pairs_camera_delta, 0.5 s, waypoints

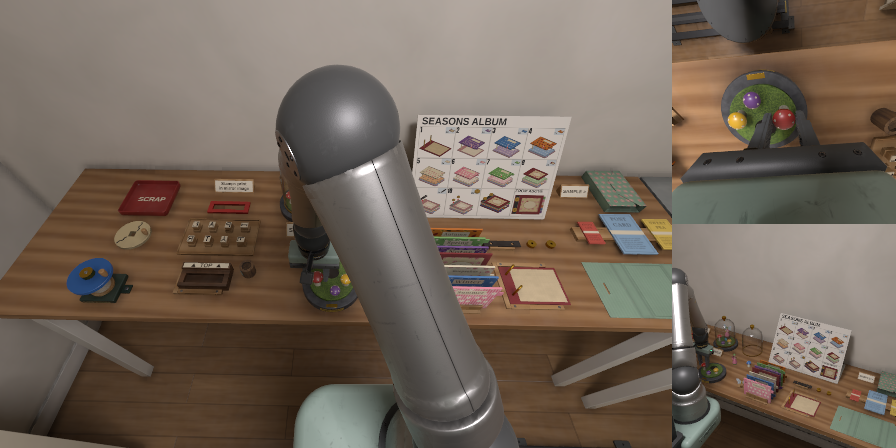R -47 128 789, 0 62 78, -100 -2 1, 33. Base. Head 0 52. Camera 767, 0 -62 -78

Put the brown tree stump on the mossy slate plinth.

position x=+0 y=-9 z=-12 rotation rx=+0.0 ry=+0.1 rz=+0.2 grip=+9 | base forward=+0 left=+0 turn_left=+0.0 | head pan=-0.1 tilt=+0.0
